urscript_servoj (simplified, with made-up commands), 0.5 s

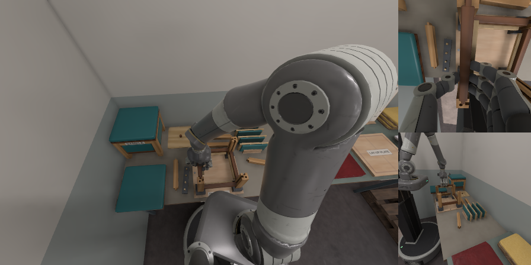R joints -28 17 23 136 -24 34 122, 296 275 245, 1 -1 -100, 40 -92 2, 16, tips 0 -21 176, 30 18 178, 0 18 177, -30 18 178. Torso joints 864. Base. Head 19 55. Camera 9 180 963, 55 18 -82, 32 -95 0
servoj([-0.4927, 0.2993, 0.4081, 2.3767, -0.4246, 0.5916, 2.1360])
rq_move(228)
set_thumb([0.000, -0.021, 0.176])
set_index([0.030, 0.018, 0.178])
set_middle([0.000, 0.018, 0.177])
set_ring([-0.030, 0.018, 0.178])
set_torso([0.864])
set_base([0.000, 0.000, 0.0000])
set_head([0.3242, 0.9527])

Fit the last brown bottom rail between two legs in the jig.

servoj([-0.6101, 0.5037, 0.2785, 2.3700, -0.5696, 0.3770, 2.3766])
rq_move(253)
set_thumb([0.000, 0.000, 0.167])
set_index([0.030, 0.007, 0.174])
set_middle([0.000, 0.009, 0.174])
set_ring([-0.030, 0.007, 0.174])
set_base([0.000, 0.000, -0.0001])
